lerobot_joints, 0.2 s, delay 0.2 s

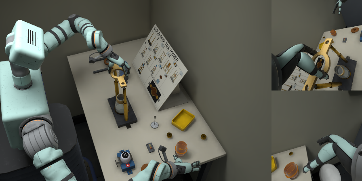R joints 20 57 1 99 65 -55 87, 590 -404 938, 49 59 -64, 77 -64 0, 81, tips 13 -10 103, 18 89 104, 3 90 105. L joints 85 55 -49 123 102 -102 86, 454 63 1063, 0 0 -100, -86 50 0, 71, tips 11 4 104, 18 -80 107, 4 -80 106. Torso joints 222. Base. Camera 206 -866 2012, 22 63 -75, 94 -35 -1
{"right_j1.pos": 19.5, "right_j2.pos": 57.5, "right_j3.pos": 1.3, "right_j4.pos": 98.7, "right_j5.pos": 65.3, "right_j6.pos": -54.6, "right_j7.pos": 87.1, "right_grip.pos": 100, "right_thumb_x.pos": 12.7, "right_thumb_y.pos": -10.4, "right_thumb_z.pos": 103.3, "right_index_x.pos": 17.8, "right_index_y.pos": 89.0, "right_index_z.pos": 104.3, "right_middle_x.pos": 3.4, "right_middle_y.pos": 89.7, "right_middle_z.pos": 105.3, "left_j1.pos": 85.1, "left_j2.pos": 55.2, "left_j3.pos": -49.0, "left_j4.pos": 123.3, "left_j5.pos": 101.9, "left_j6.pos": -101.8, "left_j7.pos": 85.8, "left_grip.pos": 88, "left_thumb_x.pos": 11.2, "left_thumb_y.pos": 3.7, "left_thumb_z.pos": 104.5, "left_index_x.pos": 17.8, "left_index_y.pos": -80.4, "left_index_z.pos": 106.8, "left_middle_x.pos": 4.1, "left_middle_y.pos": -79.7, "left_middle_z.pos": 105.8, "t1.pos": 221.7, "forward.pos": 0.0, "left.pos": 0.0, "turn_left.pos": 0.0}

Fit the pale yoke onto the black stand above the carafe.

{"right_j1.pos": 19.5, "right_j2.pos": 57.4, "right_j3.pos": 1.3, "right_j4.pos": 98.7, "right_j5.pos": 65.3, "right_j6.pos": -54.6, "right_j7.pos": 87.1, "right_grip.pos": 100, "right_thumb_x.pos": 12.6, "right_thumb_y.pos": -10.3, "right_thumb_z.pos": 103.3, "right_index_x.pos": 17.8, "right_index_y.pos": 89.0, "right_index_z.pos": 104.3, "right_middle_x.pos": 3.4, "right_middle_y.pos": 89.6, "right_middle_z.pos": 105.3, "left_j1.pos": 84.6, "left_j2.pos": 54.7, "left_j3.pos": -49.7, "left_j4.pos": 123.4, "left_j5.pos": 99.7, "left_j6.pos": -101.7, "left_j7.pos": 87.4, "left_grip.pos": 70, "left_thumb_x.pos": 12.4, "left_thumb_y.pos": -26.2, "left_thumb_z.pos": 104.5, "left_index_x.pos": 17.5, "left_index_y.pos": -67.9, "left_index_z.pos": 108.1, "left_middle_x.pos": 4.8, "left_middle_y.pos": -68.3, "left_middle_z.pos": 105.4, "t1.pos": 221.7, "forward.pos": 0.0, "left.pos": -0.1, "turn_left.pos": 0.0}
